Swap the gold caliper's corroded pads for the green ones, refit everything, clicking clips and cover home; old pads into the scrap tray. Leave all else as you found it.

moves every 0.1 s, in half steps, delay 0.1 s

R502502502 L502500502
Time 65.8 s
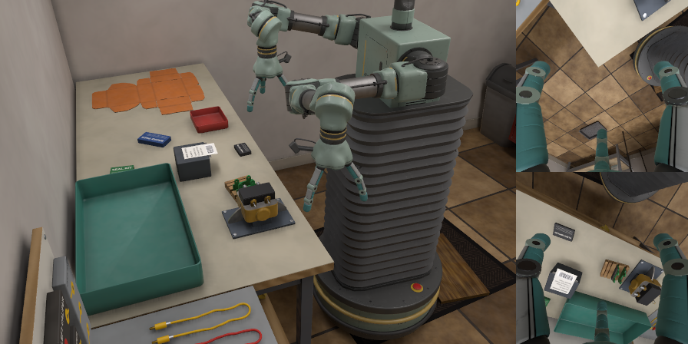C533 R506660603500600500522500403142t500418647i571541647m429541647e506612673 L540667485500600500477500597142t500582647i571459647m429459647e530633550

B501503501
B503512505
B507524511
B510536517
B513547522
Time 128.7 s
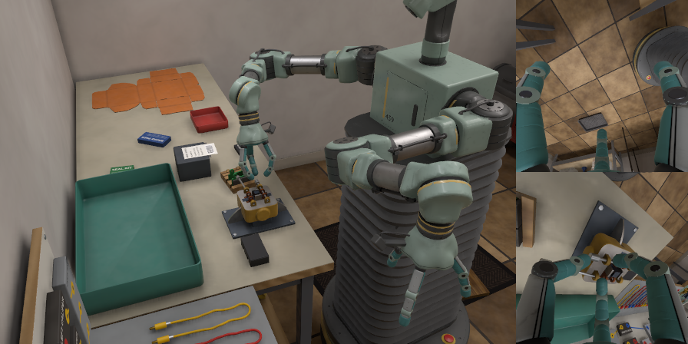C533 R495692544512593464528463412037t500474647i523513646m477513647e506642637 L572668406500600500458500591142t500582647i571459647m429459647e548631469

R502512500
R500524498
R500536498
R500538498
R500532500
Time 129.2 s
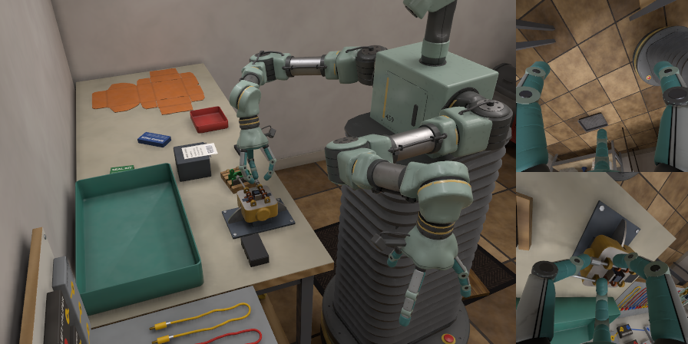C533 R495696543512593464528463412037t500474647i523513646m477513647e506644636 L572668406500600500458500591142t500582647i571459647m429459647e548631469

R500526500
R500516500
hold
hold
hold
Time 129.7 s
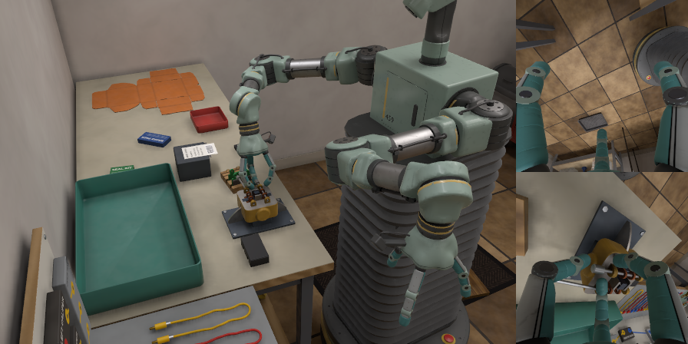C533 R495699543512593464528463412037t500474647i523513646m477513646e506646636 L572668406500600500458500591142t500582647i571459647m429459647e548631469

Ri491495500m509495500
Ri483490496m517490496
Ri483490495m518490495
Ri482490493m518490492
Ri484491492m515491492
Ri482490489m519489488
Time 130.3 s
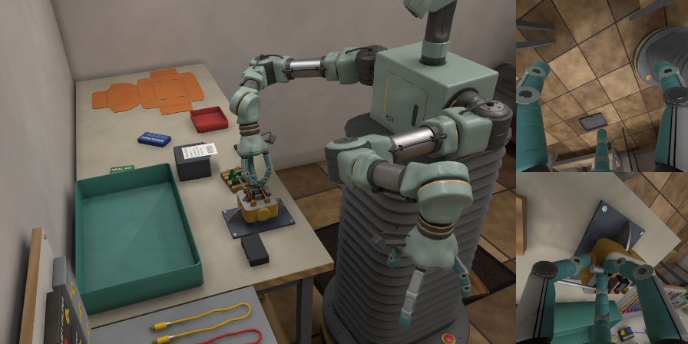C533 R495699542512593464528462412014t500474647i508504644m492504644e506646635 L572668405500600500458500591142t500582647i571459647m429459647e548631469

Rm520490486
hold
Ri482493489
hold
hold
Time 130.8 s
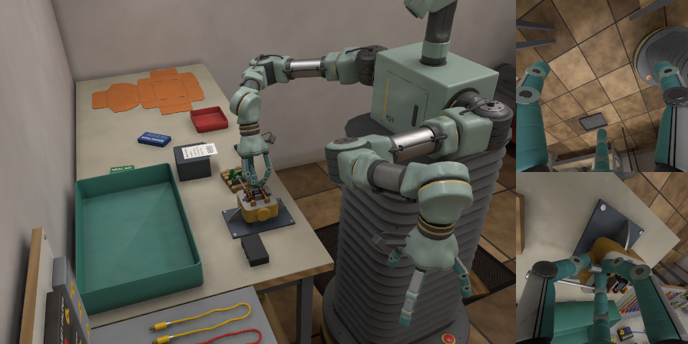C533 R495699542512593464529462412012t500473647i508502644m493502644e506646635 L572668406500600500458500591142t500582647i571459647m429459647e548631470

R495502524
R492502537
R488502551
R485502555
R485502557
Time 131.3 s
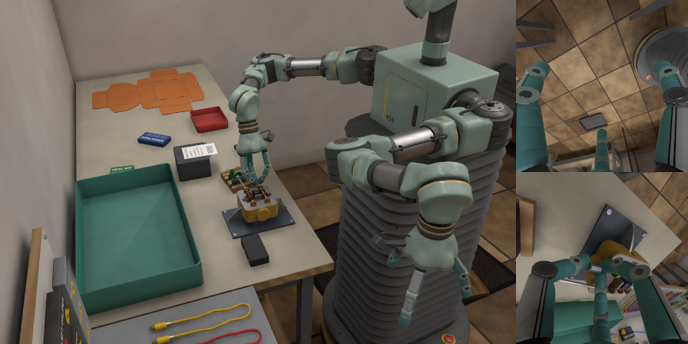C533 R494699547512593464529462412012t500473647i508502644m493502644e508645640 L572668406500600500458500591142t500582647i571459647m429459647e548631470

R485502555
R486502551
R487502545
R489502539
R492500535
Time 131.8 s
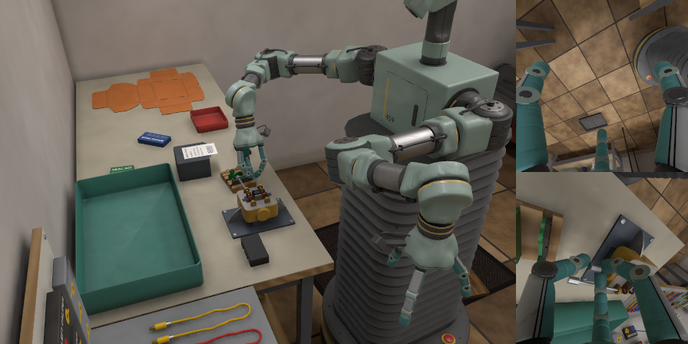C533 R491699555512593464529462412012t500473647i508502644m493502644e511644646 L572668406500600500458500591142t500582647i571459647m429459647e548631470

hold
R496500520
hold
hold
R497502512i486493491m515493490
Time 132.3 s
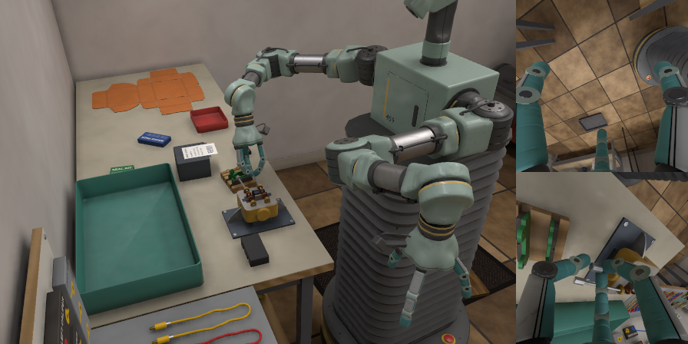C533 R491699557512593464529462412013t500473647i508504645m493503644e512644647 L572668405500600500458500591142t500582647i571459647m429459647e548631470

R499502508i495498497m505497497
R500502504t500499500i501500500m499500500
R500502502500502502500t500497500i502501500m498501500
R500500500t500496500i502501499m498501499
Rt500495500i503501499m497501499
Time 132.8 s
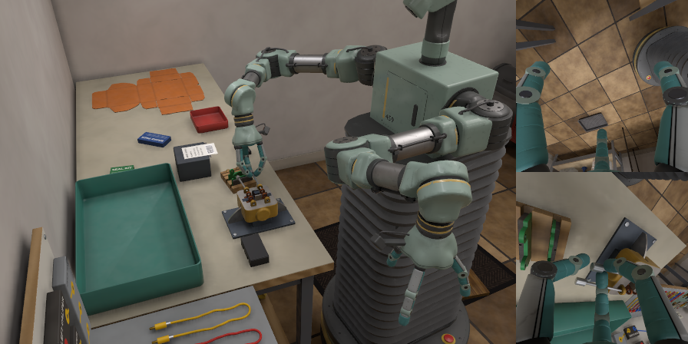C533 R491699557511593464528462412019t500471647i510506646m490505645e512644647 L572668406500600500458500591142t500582647i571459647m429459647e548631470

R502500504t500497500i513507500m487507501
R501500508t500501500i513507501m488507502
R501500512t500504500i510506501
R499498512t500505500i504503501m496503501
R499494510
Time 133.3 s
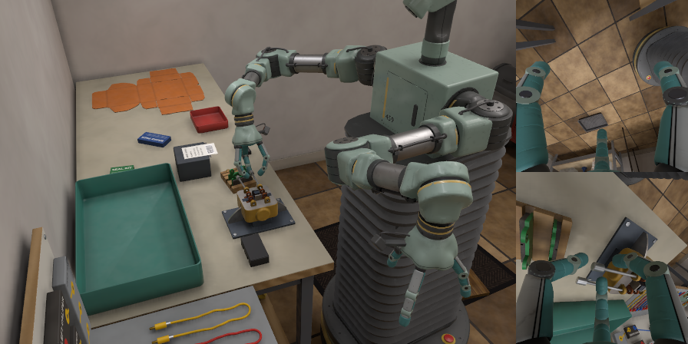C533 R491699558511593464528462412037t500472647i523513646m478512646e512644648 L572668406500600500458500591142t500582647i571459647m429459647e548631469

R499486508
R502468504m499501500
R502452498502500500500
R505448472512500503500
R509456441523500507500
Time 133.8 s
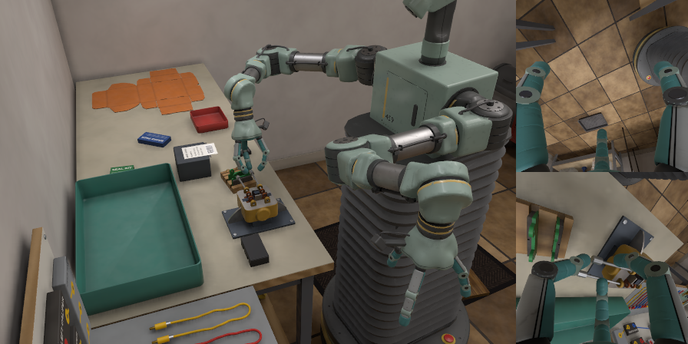C533 R491693557510593465528464411037t500473647i523513646m477513646e511641647 L572668406500600500458500591142t500582647i571459647m429459647e548631469

R515472407535500510500e423454338
R517484389543500513500e424452308
R517492391541500513500e437448299
R515496405537500512500e458456314
R512498429527500509500e476470350
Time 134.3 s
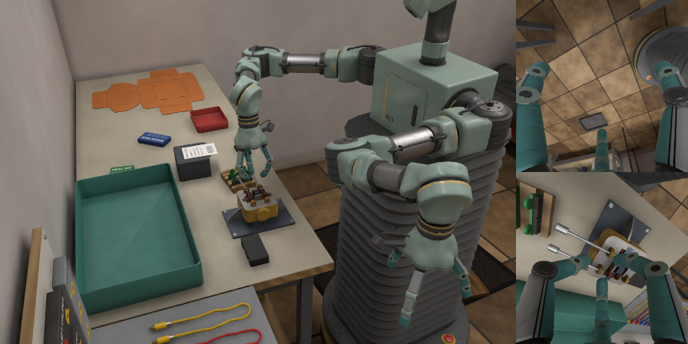C533 R493689537503600491530490405037t500473647i523513646m477513646e499632617 L572668405500600500458500591142t500582647i571459647m429459647e548631469

R510498453519500508500
R507498475512500503500
R503500490506500503500 L502498504
hold
hold
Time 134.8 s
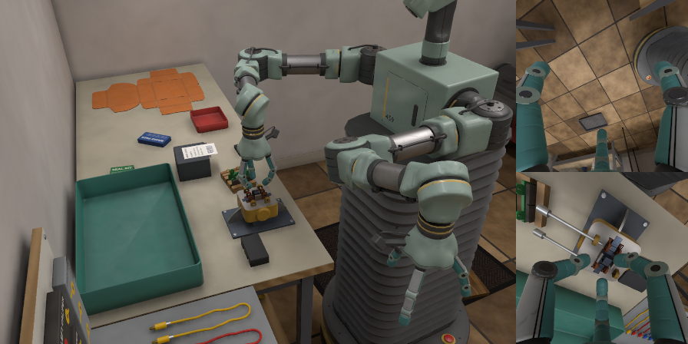C533 R494689531500600500530500405037t500473647i523513646m477513646e497629605 L572668406500600500458500591142t500582647i571459647m429459647e548631470

hold
Rt500504500i497498500m503498500
Rt500505500i496498500
Rt500505500i496498500m504498500
Rt500501500i499500500m500499500
Rt500508497i490494496m509494496
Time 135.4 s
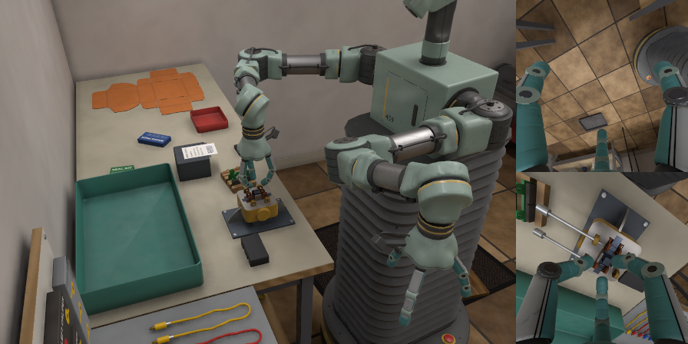C533 R494689531500600500530500405029t500478647i520511646m480511646e497629605 L572668406500600500458500591142t500582647i571459647m429459647e548631470

Rt500501500i498499500m502499500
R504502502t500506498i493496497m507496497
R502512502t500497501i503502502m498502502
R502524502
R500534502
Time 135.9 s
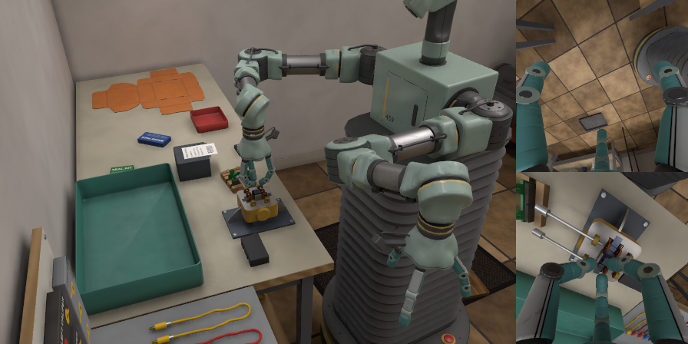C533 R494690531500600500530500405022t500481646i516510646m484509646e497630605 L572668406500600500458500591142t500582647i571459647m429459647e548631469

R500538502i502501501
R502534502
R502528502
R502516502498500500500
hold
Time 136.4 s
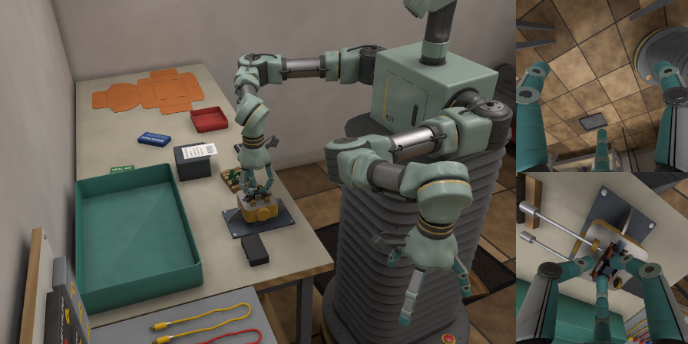C533 R494696531500600500530500405025t500479646i518510647m483510646e497634604 L572668406500600500458500591142t500582647i571459647m429459647e548631470

hold
hold
Ri496497500m504497500
hold
Ri496498500
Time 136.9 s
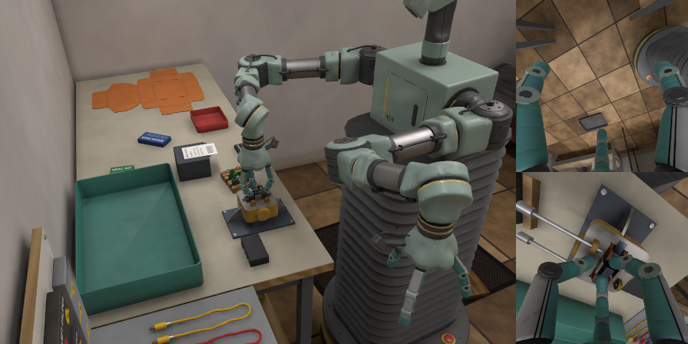C533 R494697531500600499530500405021t500479646i515509647m485509647e497634605 L572668406500600500458500591142t500582647i571459647m429459647e548631470

hold
Ri498499499
Ri497499499m502500500
Ri496499499m503500500
Ri495499498m504500499
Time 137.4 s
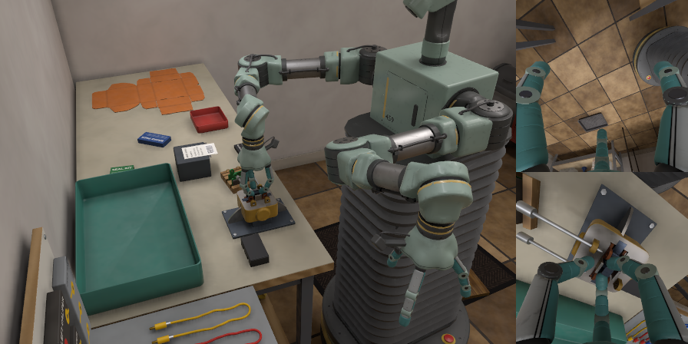C533 R494697531500600499530500405019t500479646i514508647m486508647e497634605 L572668406500600500458500591142t500582647i571459647m429459647e548631470

Rm505499499
Ri495499498
hold
hold
R504494502
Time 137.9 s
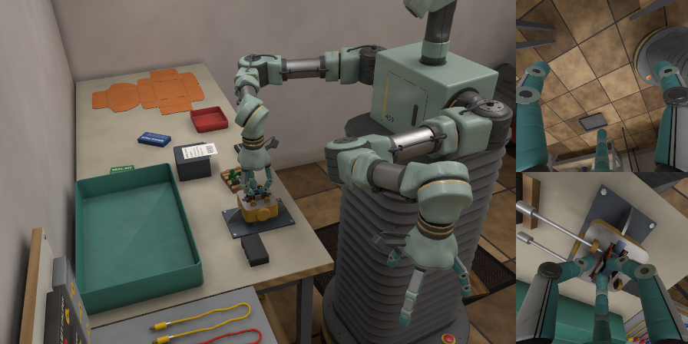C533 R494697531500600499530500405018t500479646i513507647m487508647e497634605 L572668406500600500458500591142t500582647i571459647m429459647e548631470

R504488502
R504476502
R502468502
R502462502
R502460504
